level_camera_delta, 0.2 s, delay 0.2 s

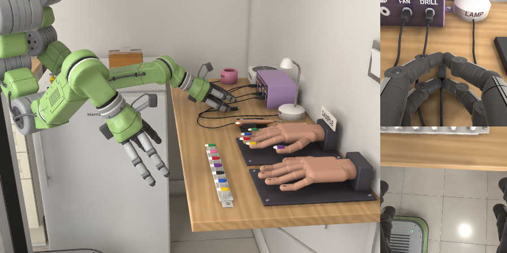R -82 490 934, 51 85 13, 17 5 -98, 126, tips 18 -74 147, 18 74 147, -18 74 147, -18 -74 147. L 131 550 1446, 87 48 7, 8 0 -100, 0, tips 18 4 147, 18 -6 147, -18 -10 147, -18 6 147. Base. Camera 578, 0 40 92, 100 0 0

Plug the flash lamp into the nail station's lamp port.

R500500500500500500500 L500497500500500500500t500460464i500553443m500555444r500447444 B500500500
